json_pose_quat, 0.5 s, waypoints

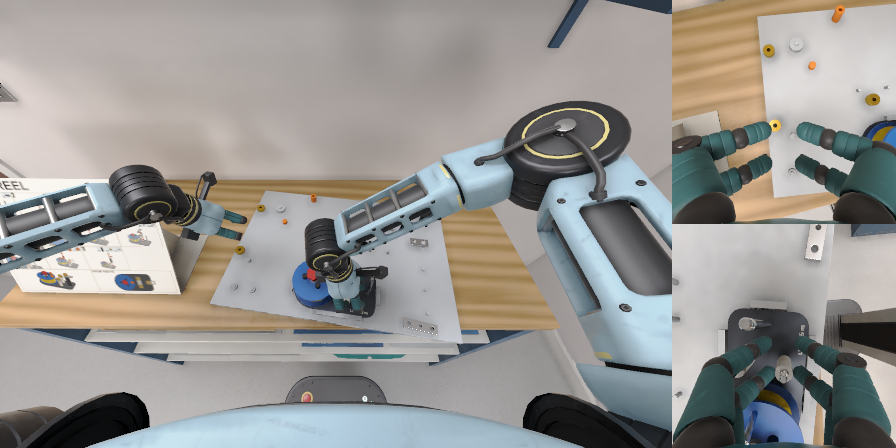R 327 -40 60, -1 -27 -96, -100 8 -1, 23, tips 19 -20 131, 19 19 131, -19 18 131, -19 -18 131. L 464 266 145, 41 -11 -90, -25 -97 0, 21, tips 19 18 109, 19 -18 109, -19 -19 109, -19 19 109. Base. Head 0 52. Camera 129 2 582, 62 0 -78, 0 -100 0
{"right": {"position": [0.327, -0.040, 0.060], "rotation": [0.097, 0.673, -0.727, 0.095], "gripper": 0.023, "thumb": [0.019, -0.020, 0.131], "index": [0.019, 0.019, 0.131], "middle": [-0.019, 0.018, 0.131], "ring": [-0.019, -0.018, 0.131]}, "left": {"position": [0.464, 0.266, 0.145], "rotation": [0.028, 0.968, -0.125, 0.218], "gripper": 0.021, "thumb": [0.019, 0.018, 0.109], "index": [0.019, -0.018, 0.109], "middle": [-0.019, -0.019, 0.109], "ring": [-0.019, 0.019, 0.109]}, "base": [0.000, 0.000, 0.000], "head": [0.001, 0.899]}

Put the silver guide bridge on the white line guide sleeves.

{"right": {"position": [0.327, -0.040, 0.080], "gripper": 0.026, "thumb": [0.019, -0.021, 0.131], "index": [0.019, 0.021, 0.131], "middle": [-0.019, 0.021, 0.131], "ring": [-0.019, -0.021, 0.131]}, "left": {"position": [0.464, 0.265, 0.145], "index": [0.019, -0.019, 0.109], "ring": [-0.019, 0.018, 0.109]}}
